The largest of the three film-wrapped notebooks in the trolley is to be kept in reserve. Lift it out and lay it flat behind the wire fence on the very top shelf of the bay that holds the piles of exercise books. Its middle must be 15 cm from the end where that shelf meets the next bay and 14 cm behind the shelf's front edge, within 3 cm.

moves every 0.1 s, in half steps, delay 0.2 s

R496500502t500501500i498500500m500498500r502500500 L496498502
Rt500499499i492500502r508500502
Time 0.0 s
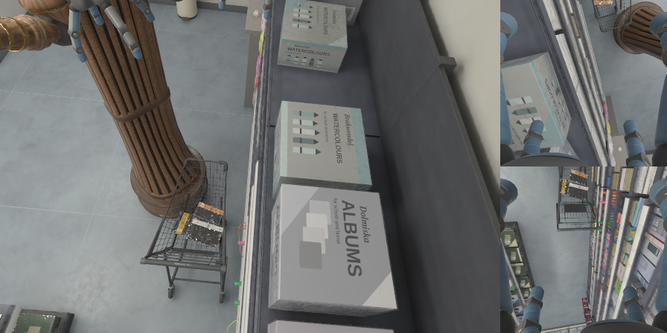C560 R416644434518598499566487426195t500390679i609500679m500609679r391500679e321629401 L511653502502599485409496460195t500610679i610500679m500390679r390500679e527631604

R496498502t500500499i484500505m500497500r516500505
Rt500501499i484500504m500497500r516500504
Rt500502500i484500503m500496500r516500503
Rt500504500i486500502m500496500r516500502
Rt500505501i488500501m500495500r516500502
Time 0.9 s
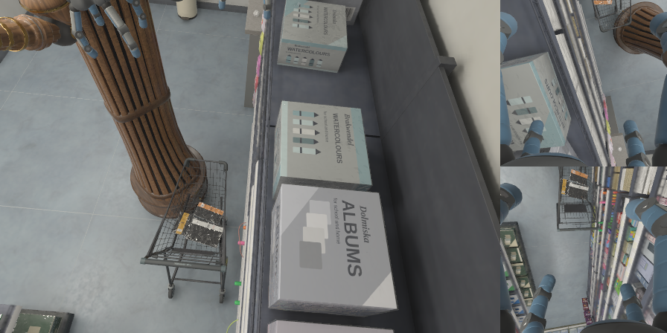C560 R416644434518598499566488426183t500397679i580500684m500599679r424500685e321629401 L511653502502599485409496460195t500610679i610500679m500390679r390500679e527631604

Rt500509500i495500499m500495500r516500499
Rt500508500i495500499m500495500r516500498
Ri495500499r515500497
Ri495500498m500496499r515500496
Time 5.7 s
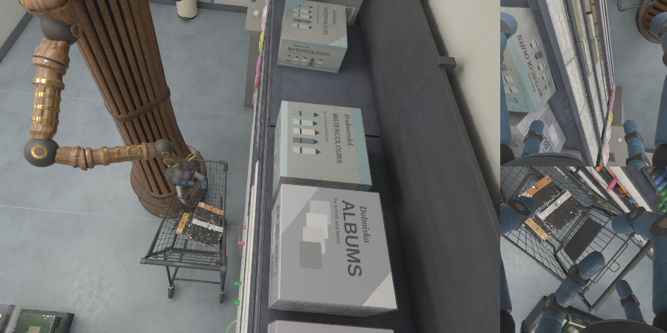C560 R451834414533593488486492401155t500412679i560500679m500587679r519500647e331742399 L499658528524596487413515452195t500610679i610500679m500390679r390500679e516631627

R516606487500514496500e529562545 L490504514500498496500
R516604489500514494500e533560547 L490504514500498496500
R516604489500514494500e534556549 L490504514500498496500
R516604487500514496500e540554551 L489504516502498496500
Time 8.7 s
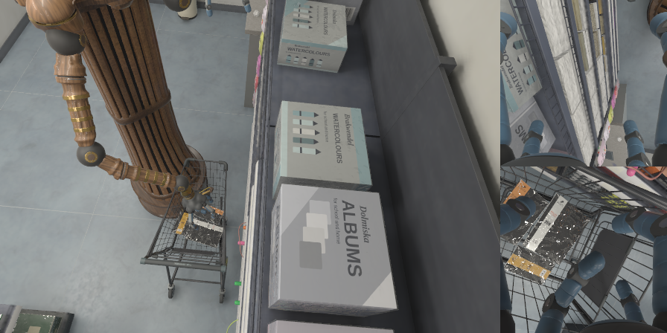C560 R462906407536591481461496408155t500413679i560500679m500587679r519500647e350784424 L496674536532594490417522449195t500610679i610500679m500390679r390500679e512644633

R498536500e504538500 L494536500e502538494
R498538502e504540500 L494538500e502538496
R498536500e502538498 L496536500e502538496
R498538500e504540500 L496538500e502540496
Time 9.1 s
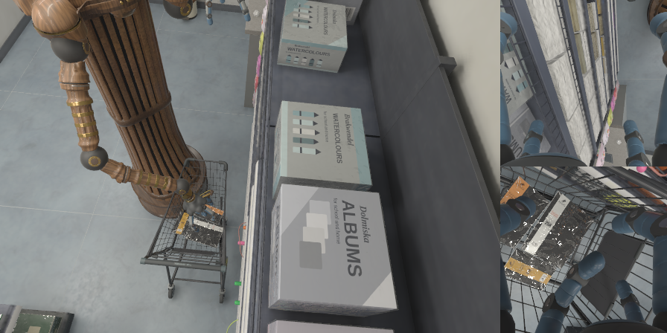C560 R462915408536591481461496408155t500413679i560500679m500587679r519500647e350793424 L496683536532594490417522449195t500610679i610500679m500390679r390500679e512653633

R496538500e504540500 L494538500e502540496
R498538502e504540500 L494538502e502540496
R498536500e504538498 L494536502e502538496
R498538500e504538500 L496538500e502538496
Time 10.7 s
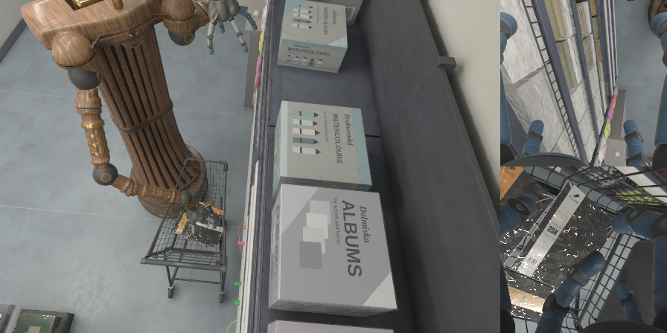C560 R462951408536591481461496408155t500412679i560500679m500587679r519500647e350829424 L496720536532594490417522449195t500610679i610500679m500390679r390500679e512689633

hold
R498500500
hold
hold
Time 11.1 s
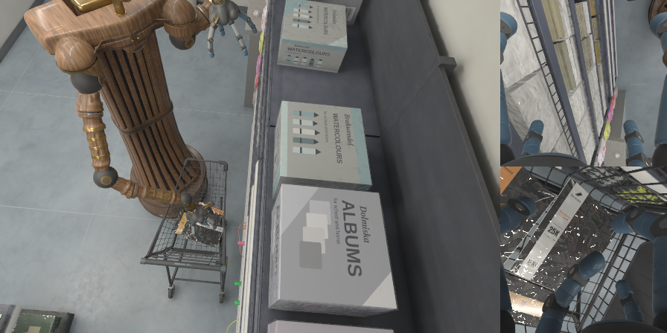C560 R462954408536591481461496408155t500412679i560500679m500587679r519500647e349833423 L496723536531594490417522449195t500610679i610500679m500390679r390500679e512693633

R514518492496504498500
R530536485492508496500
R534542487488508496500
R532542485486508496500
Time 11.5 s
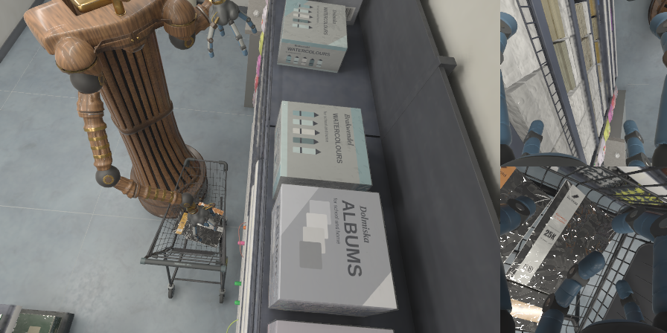C560 R465957406537591479459495409155t500412679i560500679m500587679r519500647e352834425 L496723536532594490417522449195t500610679i610500679m500390679r390500679e512693633

R532542485486508494500e565518544
R530542487488508494500e569512544
R516538493492504496500e559508540
R502536500
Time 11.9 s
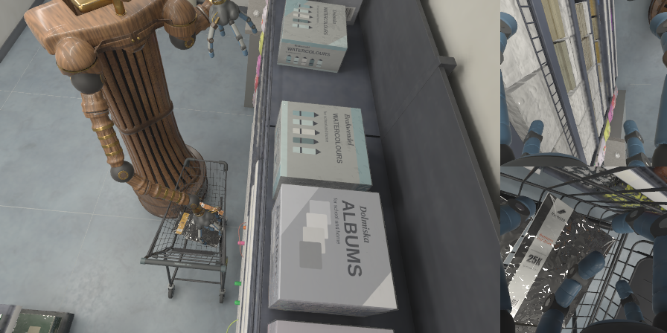C560 R473967402538587469454488412155t500413679i560500679m500587679r519500647e365838434 L496723536531594490417522449195t500610679i610500679m500390679r390500679e512693633

R500530500i504497501
R498524502i505496501
R492514508i507495501
R489504516i507495501
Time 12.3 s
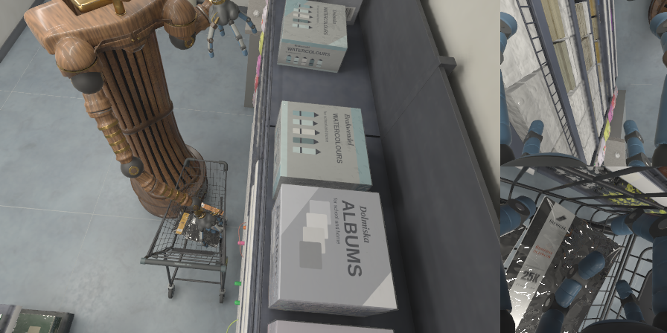C560 R474974401539586466453487413155t500412679i558501679m500587679r519500647e375840441 L496723536532594490417522449195t500610679i610500679m500390679r390500679e512693633

R489498526i505497500 L494498500
R493496534i501500499
R497498538502494504500t500497500i496504498
R501498540504490506500t500494500i494504499e506494494
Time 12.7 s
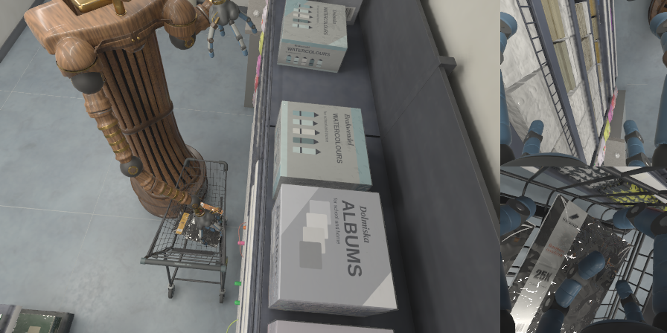C560 R473976405539586466453487413155t500413679i564497680m500587679r519500647e373841443 L496723536531594490417522449195t500610679i610500679m500390679r390500679e512693633

R499498538502494504500t500491499i493504499e502498496
R497496534i496501500
R499482518t500499500i499500501
R498468496502498502500t500506500i502499501 L494498502
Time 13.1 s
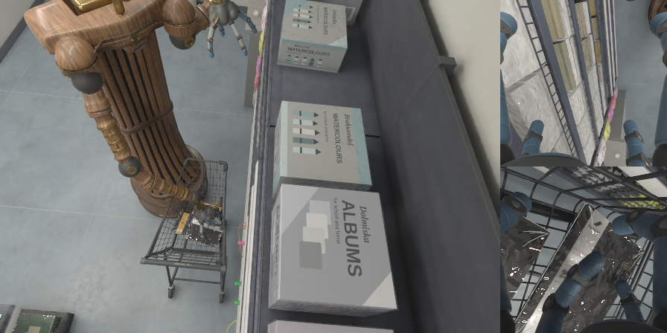C560 R473976413538587469457487411160t500407679i559501678m500587679r519500647e371842443 L496723536531594490417522449195t500610679i610500679m500390679r390500679e512692633

R475470471510490506500t500508500
R451482456520484511500t500506500e466472439
R440496450524482511500e474472445
R441508454522482509500e483478463
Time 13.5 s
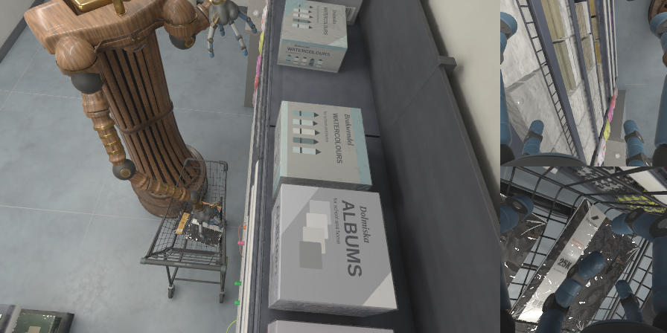C560 R469970412536590475462489408157t500411679i559501679m500587679r519500647e366841438 L496723536531594489417522449195t500610679i610500679m500390679r390500679e512693633

R463506469514490504500e497488482
hold
hold
hold
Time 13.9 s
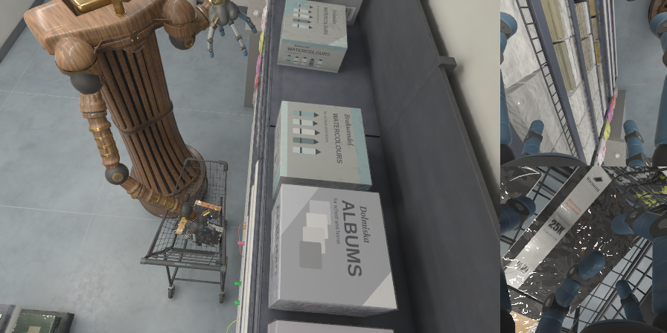C560 R460972405533594490471500404155t500412679i559501679m500587679r519500647e360837430 L495723536531594490417522449195t500610679i610500679m500390679r390500679e512693633

R494506498
R490516496
R494522498
R496522500
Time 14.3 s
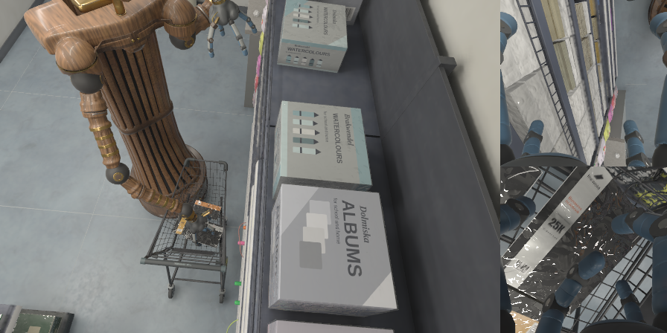C560 R459973405533594490471500404155t500412679i559501679m500587679r519500647e361837430 L496723536531594490417522449195t500610679i610500679m500390679r390500679e512693633

R496520502
R498514502
R498506500
hold
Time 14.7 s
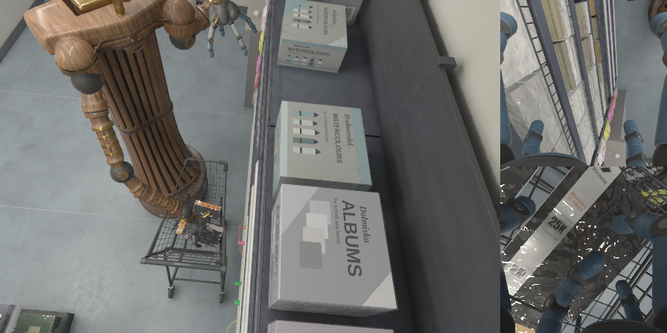C560 R459978404533594490471500404155t500412679i559501679m500587679r519500647e365838433 L496723536531594490417522449195t500610679i610500679m500390679r390500679e512693633

hold
hold
Rt500526500m500485501
hold
R498498500t500528498m500485500
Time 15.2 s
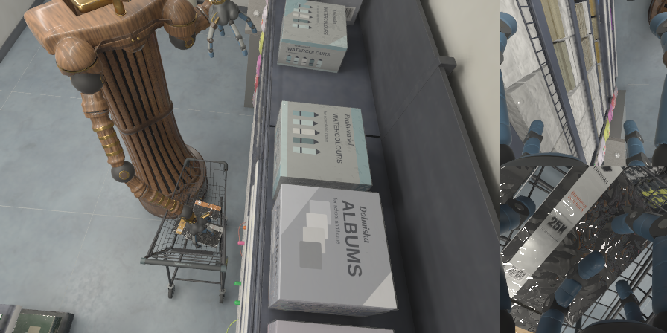C560 R459978404533594490471500404155t500412679i559501679m500587679r519500647e366838434 L496723536531594490417522449195t500610679i610500679m500390679r390500679e512693633

Rt500527496
Rt500527496m500483501
Rt500527495
Rt500527494
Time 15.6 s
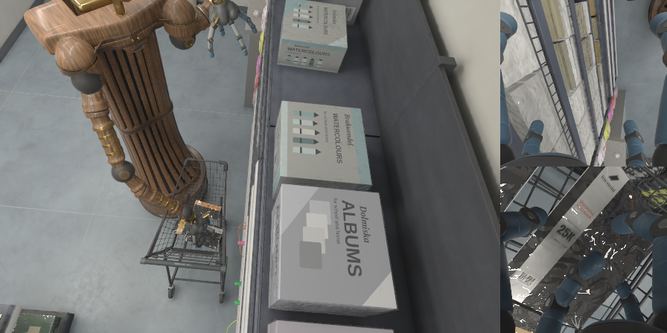C560 R459979404533594490471500404139t500430679i559501679m500589678r519500647e366838434 L496723536531594490417522449195t500610679i610500679m500390679r390500679e512693633

Rt500527494
hold
hold
hold
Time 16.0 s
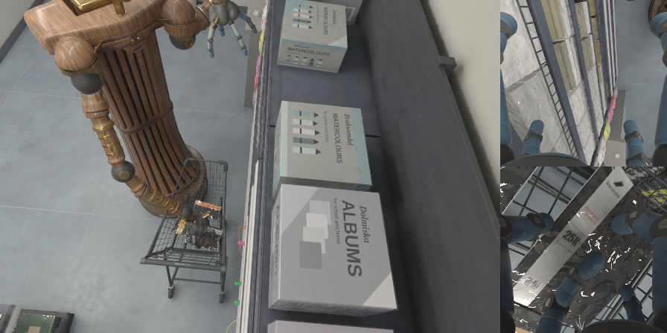C560 R459979404533594490471499404139t500438679i559501679m500596678r519500647e366838434 L496723536531594490417522449195t500610679i610500679m500390679r390500679e512693633

R498488500
R498478502
R498464504
R496446506e459490471
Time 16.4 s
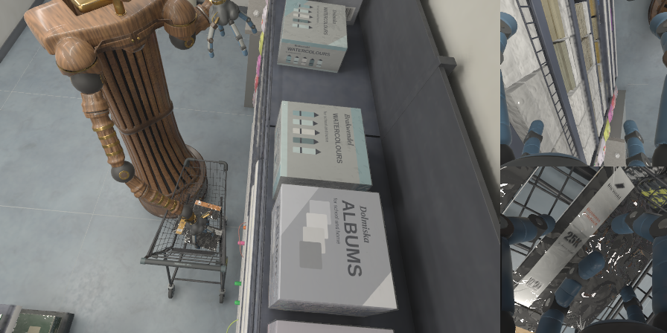C560 R459978404533594490471500404139t500440679i559501679m500598677r519500647e365838434 L496723536531594490417522449195t500610679i610500679m500390679r390500679e512693633

R494426506e445484464
R494412508e441484468
R494402510e443480466
R494396510e447476464
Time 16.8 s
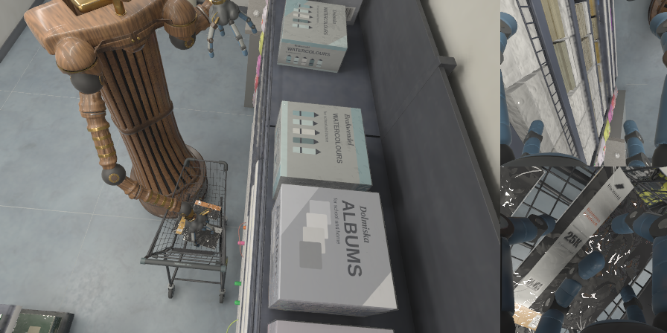C560 R459969405533594489471499404139t500440679i559501679m499598677r519500647e354836428 L496723536531594490417522449195t500610679i610500679m500390679r390500679e512693633

R494392510e455474467
R496392510e463472469
R496406508e473472471
R496426508e483478477
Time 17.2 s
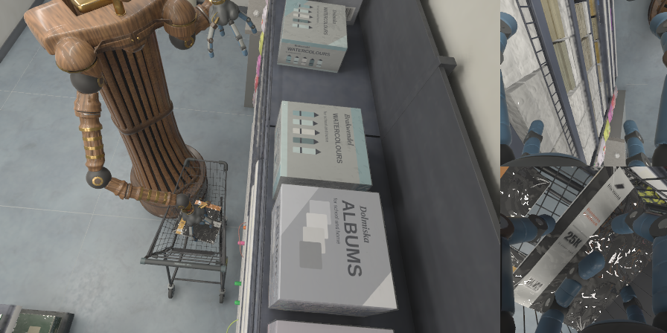C560 R457944407533594489471499404139t500440679i559501679m499598677r519500647e341831421 L496723536531594490417522449195t500610679i610500679m500390679r390500679e512693633

R498458506
hold
hold
hold
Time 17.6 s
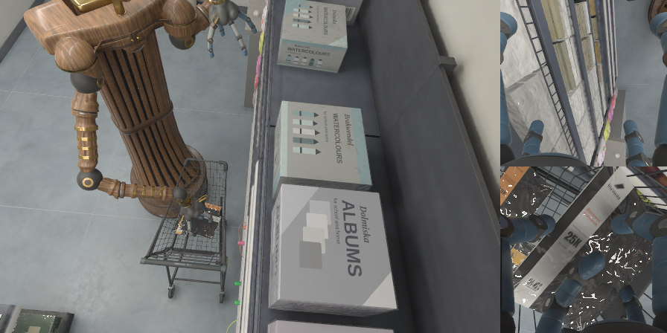C560 R456928408533594489471499404139t500440679i559501679m499598677r519500647e335827417 L496723536531594490417522449195t500610679i610500679m500390679r390500679e512693633

R498496502
hold
hold
R498496502
hold
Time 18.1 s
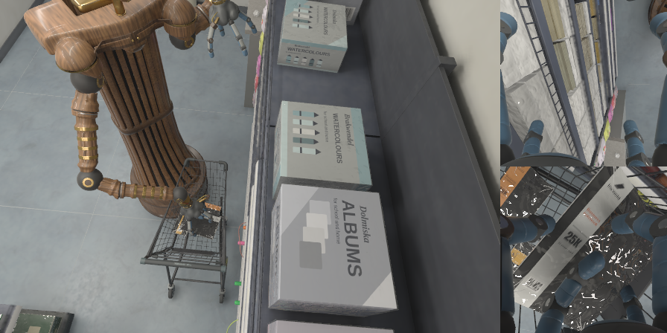C560 R457928408533594490471500404139t500440679i559501679m499598677r519500647e335827417 L496723536531594490417522449195t500610679i610500679m500390679r390500679e512693633

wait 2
R498492502 L496494500
R498486502e504488498 L496488500e502488496
R498478500e504478498 L496480502e502478496
R498472500e504470498 L496472502e502472496
R498464502e504466498 L496466502e502466496
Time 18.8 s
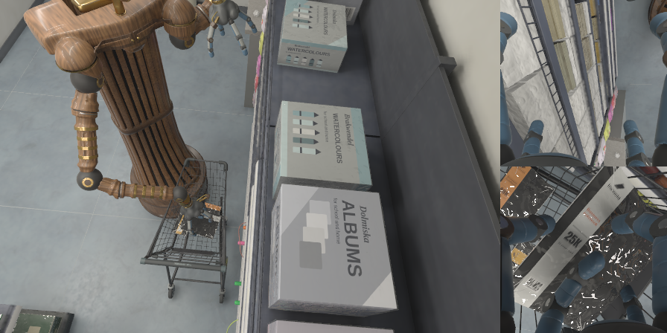C560 R457927409533594490471500404139t500440679i559501679m499598677r519500647e335826417 L496722536531594490417522449195t500610679i610500679m500390679r390500679e512692633

R498456500e502462500 L496460502e502460496
R498452500e502458500 L494454502e502456496
R498446502e502456498 L494448502e500454494
R498448502e502456496 L496450500e500454494
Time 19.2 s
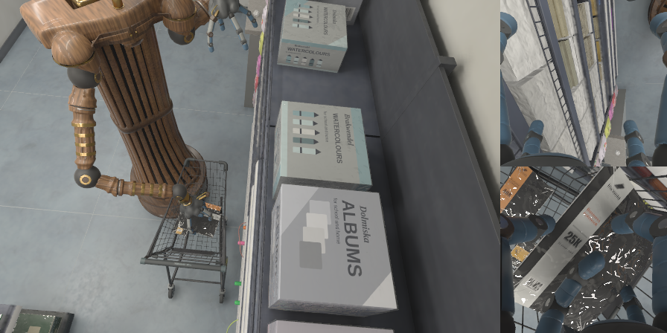C560 R457920408533594490471500404139t500440679i559501679m499598677r519500647e335818417 L496714536531594490417522449195t500610679i610500679m500390679r390500679e512684633

R496456500e502458498 L496458500e502458496
R496458500e502460500 L496458502e502458496
R498456500e502458500 L498456502e502458496
R498454500e504458498 L496456502e502458496
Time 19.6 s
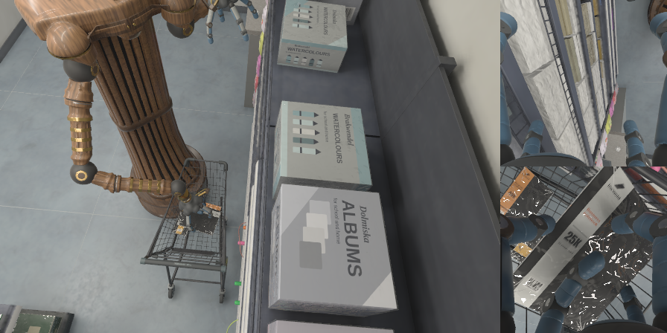C560 R457909409533594490471500404139t500440679i559501679m499598677r519500647e335809416 L495704536531594490417522449195t500610679i610500679m500390679r390500679e511674633

R498458500e504460498 L496460502e502460496
R498460502e504462500 L496462502e502462496
R498458502e502460500 L496460500e502460496
R496458500e502460500 L496458500e502458496
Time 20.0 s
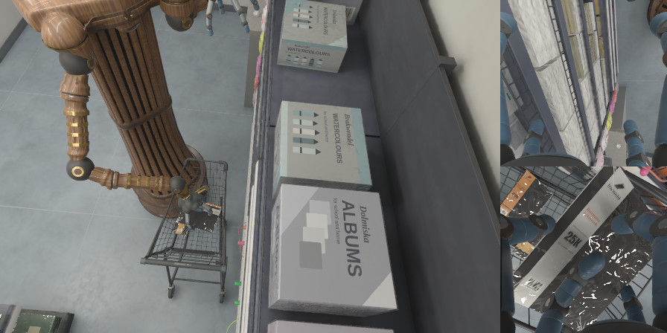C560 R457900408533594490471500404139t500440679i559501679m499598677r519500647e335800416 L496694536531594490417522449195t500610679i610500679m500390679r390500679e511665633

R496456500e502458498 L496456502e502458496
R498456502e504458498 L494458502e502460496
R498458502e504460500 L494462502e504460496
R498456500e504458500 L496458502e502458496
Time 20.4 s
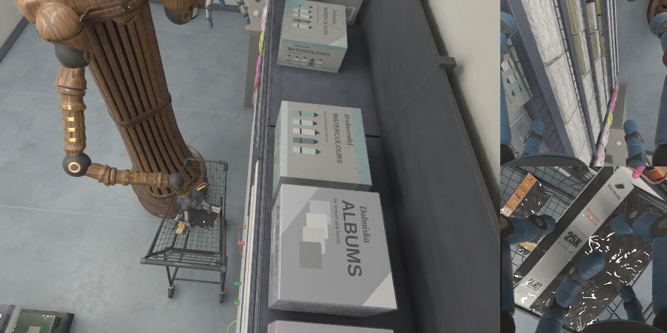C560 R457891408533594490471500404139t500440679i559501679m499598677r519500647e335791416 L496685536531594490417522449195t500610679i610500679m500390679r390500679e511656633

R498456500e504458498 L496458502e502458496
R496456502e502458498 L496458502e502458494
R496458502e502460500 L496458500e502458496
R498456500e504460500 L496458500e502458496
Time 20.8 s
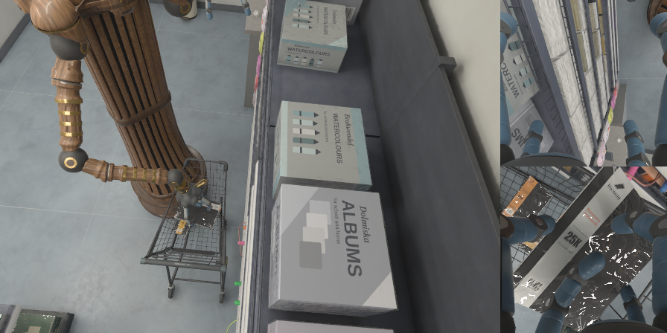C560 R457882408533594490471500404139t500440679i559501679m499598677r519500647e335782416 L496676536531594490417522449195t500610679i610500679m500390679r390500679e511647633

R498458500e504460500 L496460502e504460496
R498456500e504458498 L496460502e504460496
R496456502e504458498 L494458502e502458496
R496454502e502458498 L494456502e502456496
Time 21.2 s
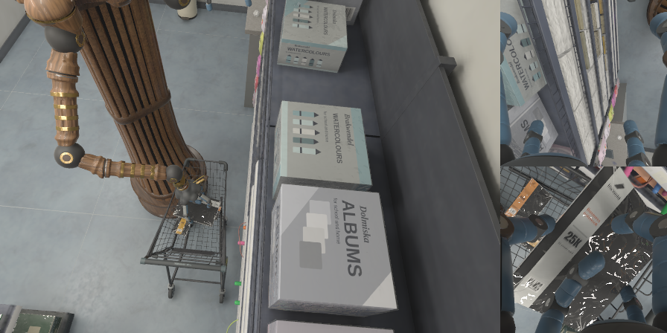C560 R457874409533594490471500404139t500440679i559501679m499598677r519500647e335773416 L496668536531594490417522449195t500610679i610500679m500390679r390500679e512638633

R496454500e502458498 L496454502e502456496
R498456500e504460500 L496458502e502458496
R498456502e504460500 L494460502e502458496
R498456502e504458498 L496458500e502458494
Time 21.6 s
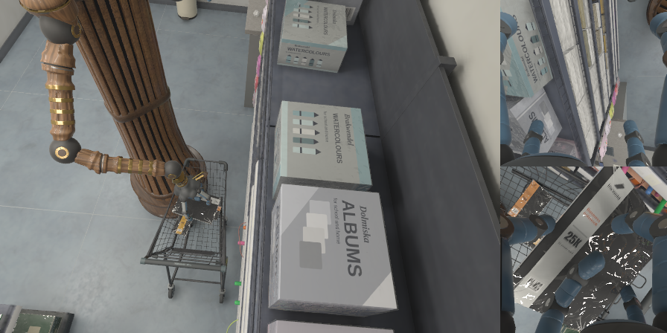C560 R457863409533594490471500404139t500440679i559501679m499598677r519500647e335763416 L496658536531594490417522449195t500610679i610500679m500390679r390500679e511629633

R496458500e504458498 L496460500e504460494
R496460500e504460500 L496460502e504460496
R498462502e506460500 L494462502e504460496
R498466502e508460500 L494468502e504462498
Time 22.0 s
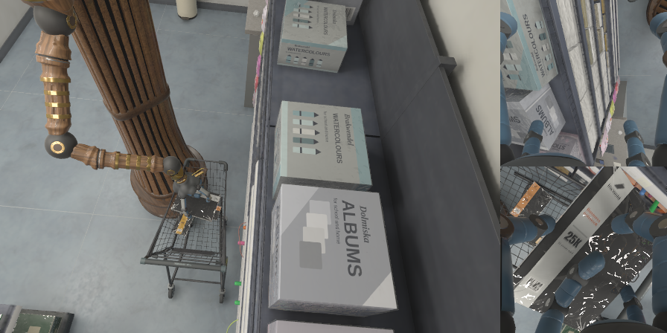C560 R457855408533594490471500404139t500440679i559501679m499598677r519500647e335754416 L496649536531594490417522449195t500610679i610500679m500390679r390500679e512620633

R496474502e506470500 L496476502e504472498
R496482502e504484500 L496484502e502484496
R498488502e504494500 Le502492494
R498492500
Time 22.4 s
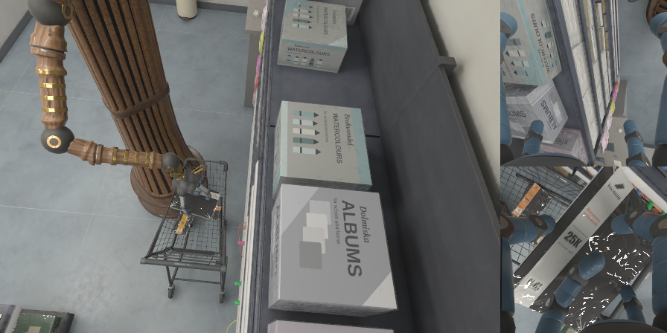C560 R457848408533594490471500404139t500440679i559501679m499598677r519500647e335746417 L496643536532594490417522449195t500610679i610500679m500390679r390500679e512612633

hold
L494496502
hold
hold
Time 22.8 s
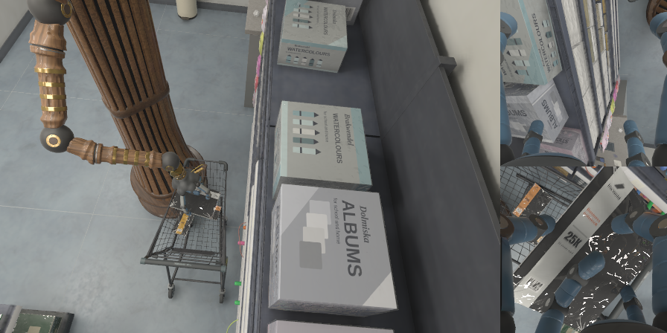C560 R457847409533594490471500404139t500440679i559501679m499598677r519500647e335745417 L496642536531594490417522449195t500610679i610500679m500390679r390500679e512611633

R498480506
R502458512500498500500
R507432520500496500500e501482480
R509408528e501474474
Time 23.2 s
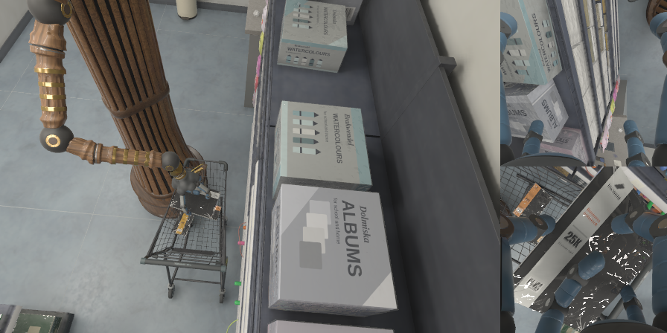C560 R457847409533594490471500404139t500440679i559501679m499598677r519500647e335745417 L496642536531594490417522449195t500610679i610500679m500390679r390500679e512611633

R511396532498496500500e505472474
R513394532e509472474
R511396532500496500500e515472474
R511396534e519470475
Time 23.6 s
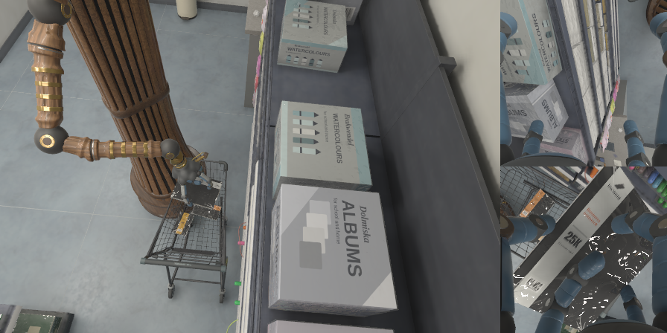C560 R459827415533594490474499404139t500440679i559501679m499598677r519500647e334741412 L496641536531594490417522449195t500610679i610500679m500390679r390500679e512611633

R513396532500496500500e525468475
R513396532500496500500e529468475
R511394532500496500500e533466473
R511394532500496500500e537466475
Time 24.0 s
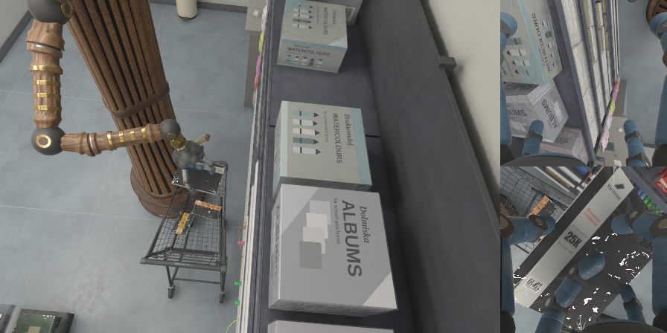C560 R463805422534594491476499403139t500440679i559501679m499598677r519500647e336734407 L496641536531594490417522449195t500610679i610500679m500390679r390500679e512611633

R513396532500496500500e541464475
R511396534500496500500e545462475
R511394534500496500500e547460477
R511394532500496500500e551456480
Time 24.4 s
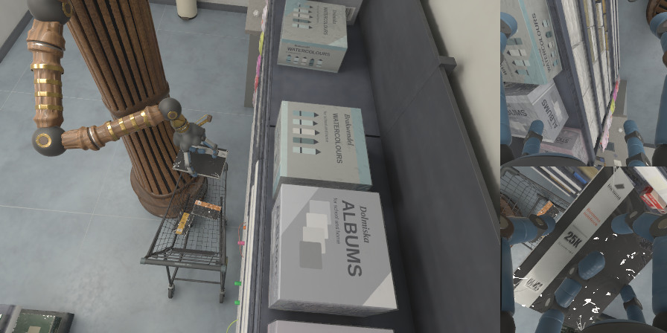C560 R466782429534594492479499402139t500440679i559501679m499598677r519500647e343727401 L496642536531594490417522449195t500610679i610500679m500390679r390500679e512611633

R511396532500496500500e553454480
R511398532500496500500e557452482
R513396532500496500500e559448484
R513394532500496500500e560444486
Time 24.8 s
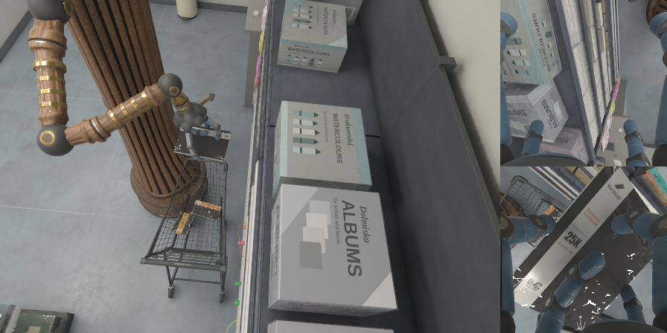C560 R469759436535594493482499402139t500440679i559501679m499598677r519500647e353718397 L496642536532594490417522449195t500610679i610500679m500390679r390500679e512611633

R511396532498496500500e560442488
R509396532498496500500e558440490
R511396532500496500500e560436494
R511396532500496500500e558434496
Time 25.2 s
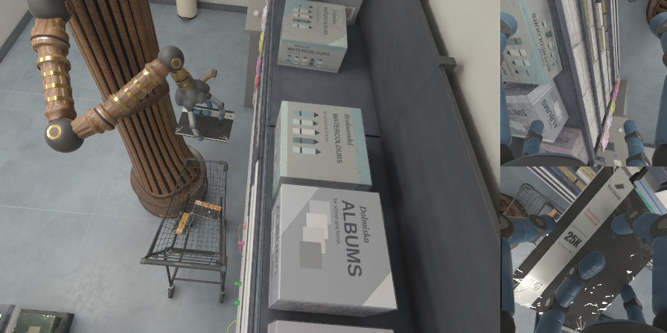C560 R472736444535594493485499401139t500440679i559501679m499598677r519500647e366706394 L496642536532594490417522449195t500610679i610500679m500390679r390500679e512611633

R513400530500496500500e556434500
R515404528500496500500e558436506
R523412527e558438510
R531420523500496498500e552442512
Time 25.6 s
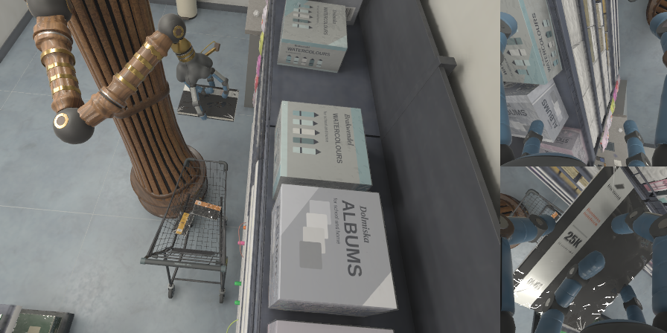C560 R475717450535594494488499401139t500440679i559501679m499598677r519500647e379691393 L496642536532594490417522449195t500610679i610500679m500390679r390500679e512611633

R539430519e542426509
R548440516498498500500e534402507
R556448512498498500500e528396511 Le504500494
R564458508500498498500e535428519
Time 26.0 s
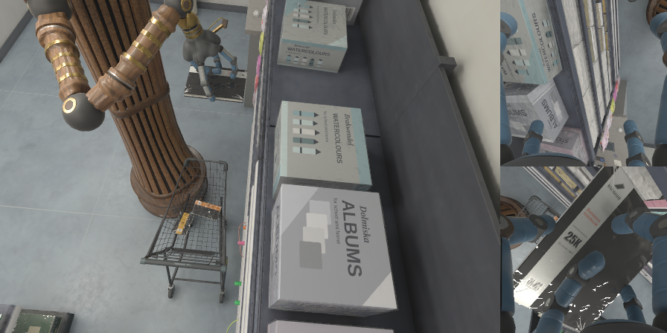C560 R484697456535593496491499400139t500440679i559501679m499598677r519500647e391676395 L496642536532594490417522449195t500610679i610500679m500390679r390500679e512611633

R572468504e545462527
R582478501e553478534
R590488495e557490538
R596496493e559494542
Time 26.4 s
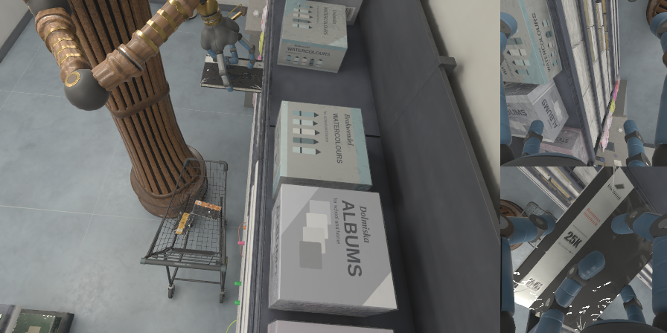C560 R499687458535594496492498400139t500440679i559501679m499598677r519500647e400659399 L496641536532594490417522449195t500610679i610500679m500390679r390500679e512611633

R600500491e559492546
R600502491e564492554
R600500491e562494558
R600502491e566492566
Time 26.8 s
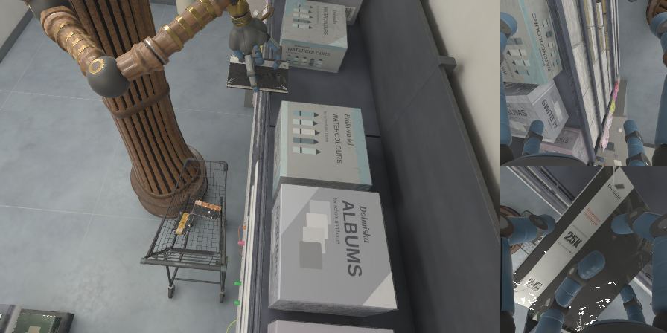C560 R521687457534594496492499400139t500440679i559501679m499598677r519500647e413656409 L496642536532594490417522449195t500610679i610500679m500390679r390500679e512611633

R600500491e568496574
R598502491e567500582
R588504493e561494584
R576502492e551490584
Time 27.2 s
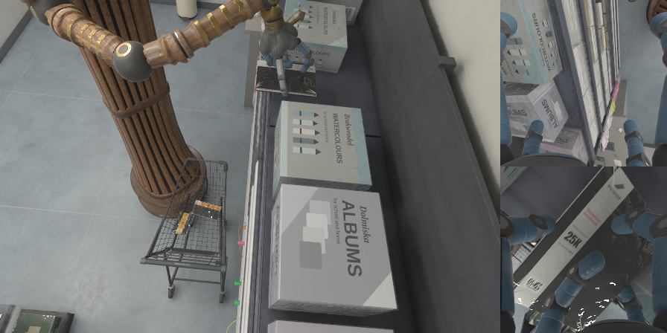C560 R545687455534594497492499400139t500440679i559501679m499598677r519500647e428654424 L496641536532594490417522449195t500610679i610500679m500390679r390500679e512611633

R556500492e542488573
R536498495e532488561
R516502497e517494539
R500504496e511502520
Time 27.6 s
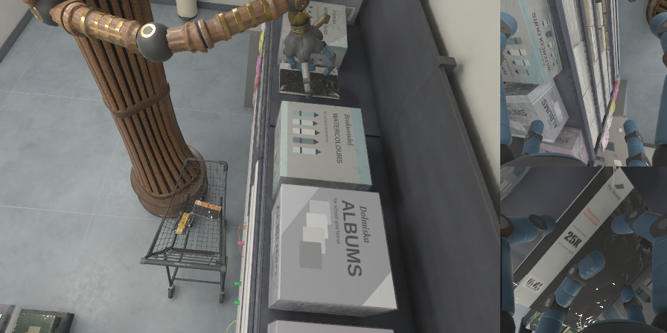C560 R564688454534594497492500400132t500444678i559501679m500596678r519500647e439651441 L496642536531594490417522449195t500610679i610500679m500390679r390500679e512610632

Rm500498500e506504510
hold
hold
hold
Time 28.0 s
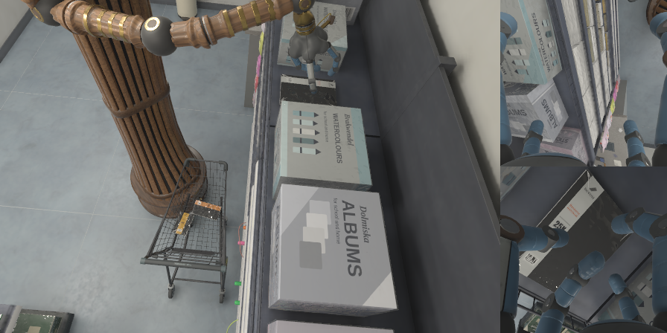C560 R567688454535593496492498400089t500462673i559501679m500570680r519500647e441651445 L495641536532594490417522449195t500610679i610500679m500390679r390500679e512610632

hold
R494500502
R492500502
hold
